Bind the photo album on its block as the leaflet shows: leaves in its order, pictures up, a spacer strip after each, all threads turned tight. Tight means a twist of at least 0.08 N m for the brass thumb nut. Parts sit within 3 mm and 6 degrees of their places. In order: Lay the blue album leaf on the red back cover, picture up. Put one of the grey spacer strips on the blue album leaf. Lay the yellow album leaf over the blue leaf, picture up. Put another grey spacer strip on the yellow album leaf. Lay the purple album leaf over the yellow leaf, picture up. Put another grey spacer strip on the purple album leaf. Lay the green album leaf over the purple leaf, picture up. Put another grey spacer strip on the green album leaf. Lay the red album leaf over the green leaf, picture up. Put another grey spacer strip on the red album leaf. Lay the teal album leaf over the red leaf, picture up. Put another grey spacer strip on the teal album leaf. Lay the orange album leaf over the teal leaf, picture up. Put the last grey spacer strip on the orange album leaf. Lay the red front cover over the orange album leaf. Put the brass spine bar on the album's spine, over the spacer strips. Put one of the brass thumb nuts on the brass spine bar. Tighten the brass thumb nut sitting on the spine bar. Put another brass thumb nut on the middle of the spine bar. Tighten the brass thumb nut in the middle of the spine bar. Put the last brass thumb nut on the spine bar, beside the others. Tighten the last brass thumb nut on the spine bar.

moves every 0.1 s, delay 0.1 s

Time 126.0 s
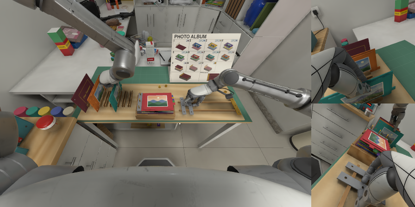C555 R551631336487598488401487502005t517535622i519566624m507547576r489544568e642570283 L442605356497593537600503500000t517458635i518439636m507453580r489457571e417496321 E500555

Rm500500497r500500497 Lt503470486i505529486r500500497
Rm500500497r500501497 L499498499t503471486m500500497r500500497
Rt500505498m500500497 L499490499t503471486m500500497r500500497
Rt500505499r500501498 L499480499t503471486m500500497r500500497
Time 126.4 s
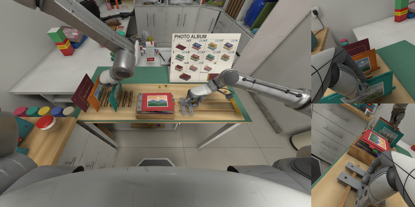C555 R551631336487598488401487502005t517535622i518566624m507547573r489544564e642570283 L442605356497593537600503500000t517456634i518441635m507453576r489456567e417496321 E500555

Rt500504499m500501498r500501498 L499466499t503472487m500500497r500500497
Rt500504499 L499455499t503472487m500500497r500499497e491473478
Rt500504499i501495498r500501500 L499444499t503472487m500500497r500499497
Rt500504499m500500501r500500501 L501437499t503472486m500500497r500499497
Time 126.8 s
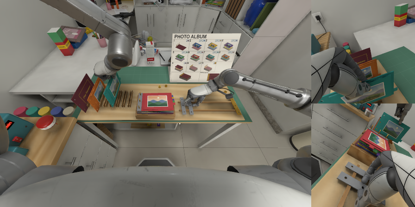C555 R551631336487598488401487502006t517535622i518566624m507548570r489545562e642570283 L442590356497593537600503500000t517456634i518441635m507453572r489456564e414489314 E500555

Rt500504499 L504437499497503497500t503472486m500500497r500499498
Rt500504499 L509444499493507493500t503472486m500499497r500499498
Rt500503499 L517463499488512488500t503472487r500499499
Rm500500501r500500501 L523483499485516484500t503472487i505528485r500499499e477506491
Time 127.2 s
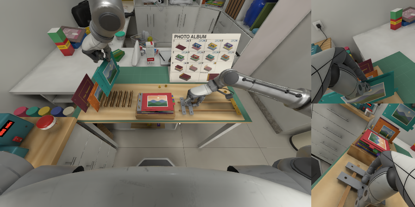C555 R551631336487598488401487502006t517535622i519566624m507548571r489545563e642570283 L445566356505595531600496493000t518456633i518441635m507452568r489455561e405478301 E500555

L526500500483518481500t503472487e478515501
L527508500483519481500t503472487
Rt500505499 L528513499483519481500t503472487
Rt500505499i501494498m500500499r500500499 L528516499483519480500t503472487
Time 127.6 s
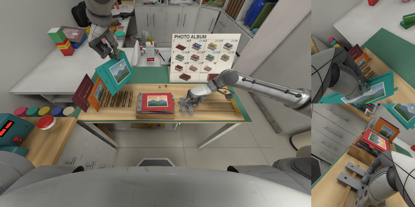C555 R551631336487598488401487502006t517535622i519566624m507548572r489545564e642570283 L458566354533594503591469473000t517456634i518441635m507452568r489454560e397482300 E500555

Rt500505499 L528517499482518480500t503472487
Rt500505499m500500498 L528518500482518480500t503472487
Rt500504499i501495498m500500499 L530520500483519480500t503472487
Rt500503499i500496498 L530521499483519480500t503472487
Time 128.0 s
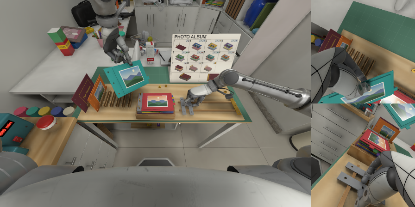C555 R551631336487598488401487502006t517535622i519566624m507548571r489545563e642570283 L471572353553579469570439464000t517456634i518441635m507452568r489454560e393495308 E500555

Rt500503499m500500502r500500501 L530521499482518480500t503472487
Rt500502499i500497498m500500503r500499502 L531521499482518480500t503472487e514546530
L532522498482518480500t503472487
Rt500504499i501496498 L533524498482518480500t503472487
